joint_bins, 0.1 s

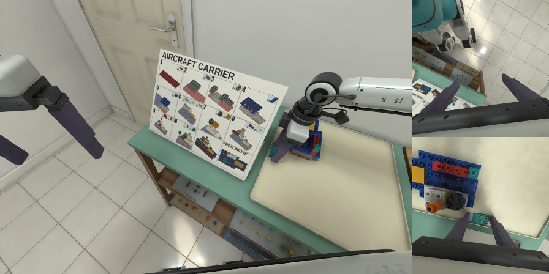R joints 97 58 -113 104 -89 69 165, 452 -286 20, 3 6 -100, -87 49 0, 60. L joints 133 60 -108 123 -62 95 -119, 340 250 244, 0 0 -100, 0 100 0, 128. Torso joints 330. Base. Camera 146 -7 494, 64 -6 -77, -9 -100 0

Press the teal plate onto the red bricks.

128 128 128 128 128 128 128 121 128 128 128 128 128 128 128 255 128 128 128 128
